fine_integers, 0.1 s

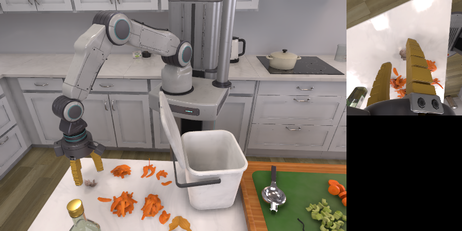R 543 -126 50, 0 0 -100, -96 -27 0, 66. Camera 945 373 599, -79 -35 -51, -40 92 -2
54312,-12559,5026,25015,-18999,1,6597

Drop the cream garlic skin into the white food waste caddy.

54334,-12466,4652,24879,-19160,-20,6514
